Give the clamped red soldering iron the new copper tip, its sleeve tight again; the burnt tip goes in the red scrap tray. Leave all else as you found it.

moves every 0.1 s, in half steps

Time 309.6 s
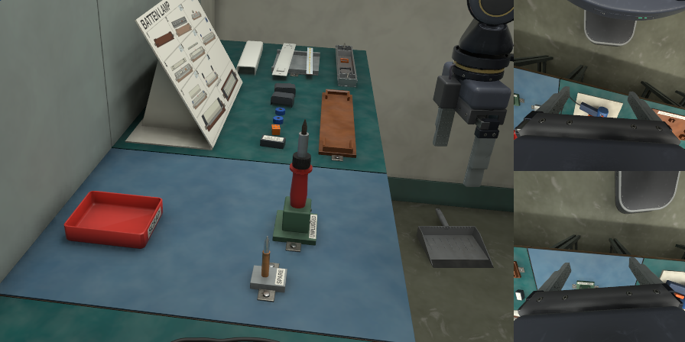C529 R579587416500600500504500400110e647497394 L580570327500600500504500400110e628497267

R502498499 L501498497
B502497499
B508490495
B515481491
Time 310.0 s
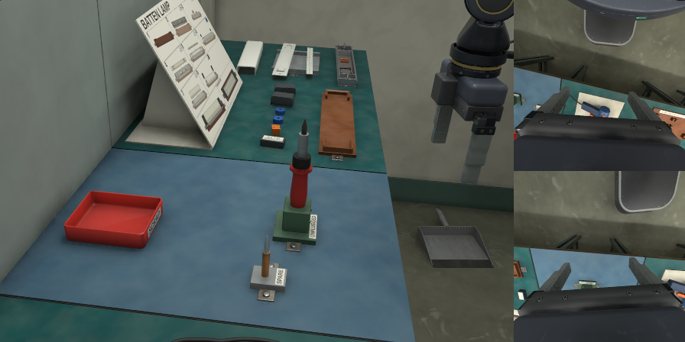C529 R578587419500600500504500400110e646497395 L578570330500600500503500400110e626497268

B523472487
L501500502 B530463483
B534456479
R500500500 B537452477
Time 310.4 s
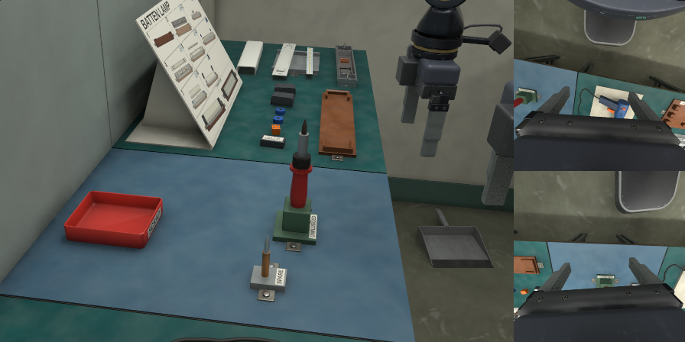C529 R570587440500600500498500400110e638497411 L566570351500600500498500400110e612497285

B540449476
B541448475
B539449476
B536453478
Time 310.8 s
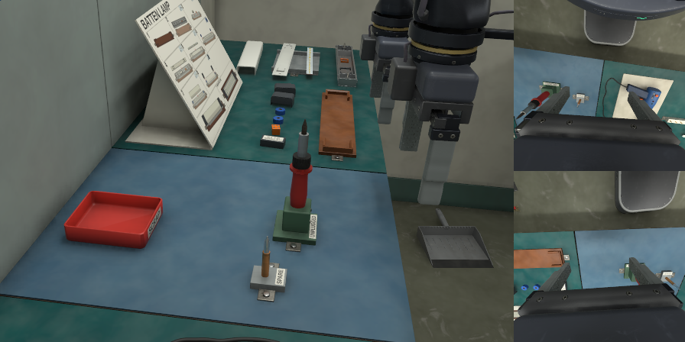C529 R562588465500600500492500400110e628497434 L552571377500600500492500400110e593497311

B533457480
B529464482
B522472486
B515481491
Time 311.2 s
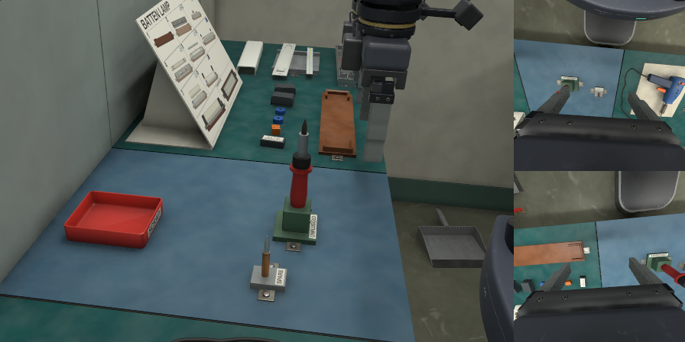C529 R557588488500600500486500401110e622497452 L542571400500600500486500401110e580497330

B507492496
hold
hold
hold
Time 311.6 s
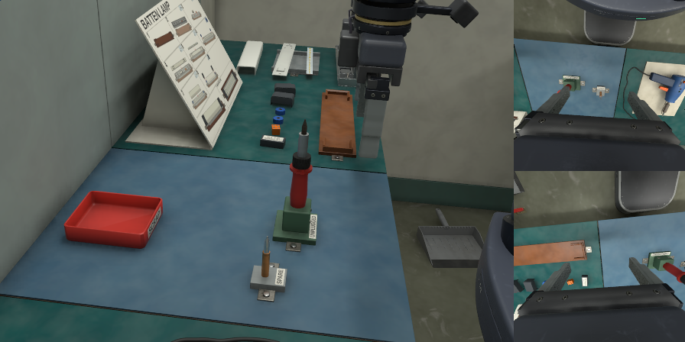C529 R557587488500600500486500401110e621497454 L542570400500600500486500401110e578497333

hold
hold
hold
hold
L500500500500514500460
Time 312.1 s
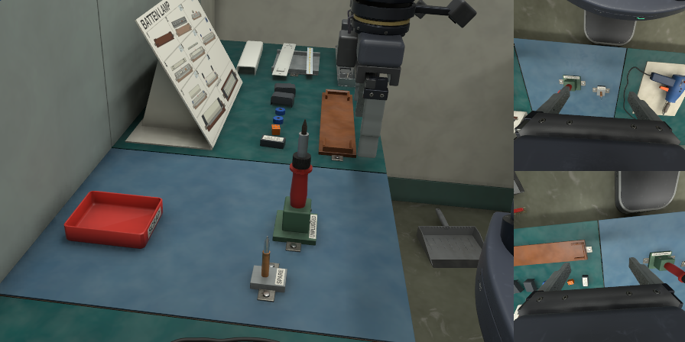C529 R557587489500600500486500401110e620497454 L542570401500600500486500401110e578497333

L498500505500532500460
L496500511500558500460
L496502515500578500500
L493502518500592500460
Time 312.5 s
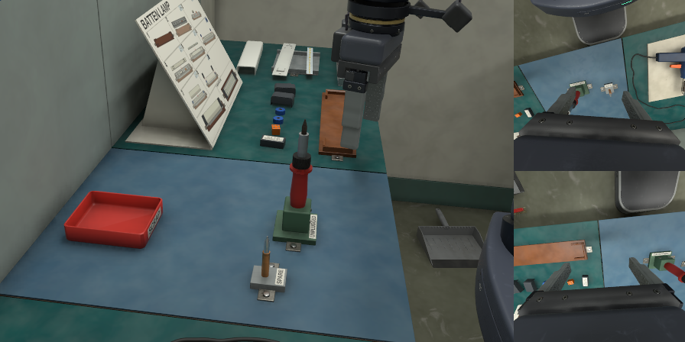C529 R557587489500600500486500401110e620497454 L541571403500600500456500410087e575499334

L491502519502598499470
L491502519502602499500
L493502518500600500500
L493500520501600502500
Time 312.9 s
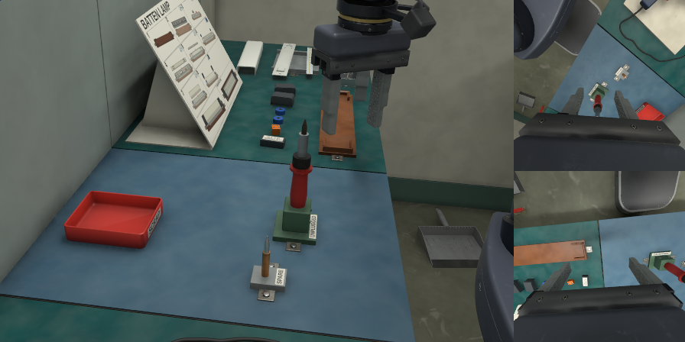C529 R557587489500600500486500401110e620497454 L539571408501600500405500470050e568502336

L491502519501602502500
L491502519500602500500
L490502522500600500500
L490504526500600500500
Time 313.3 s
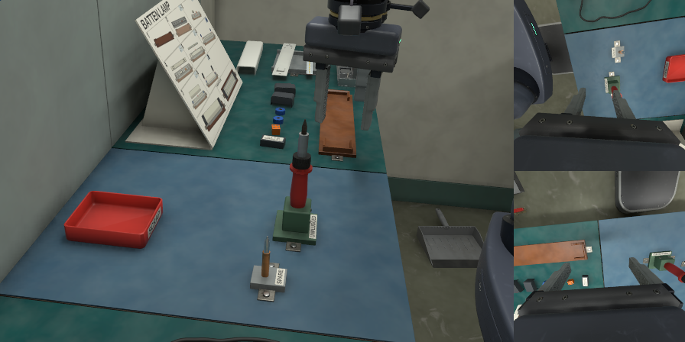C529 R557587489500600500486500401110e620497454 L537572412500600499406500534050e562507339

L486504532502602499500
L482504538502604499500
L480506544501602502500
L480506545501602502500
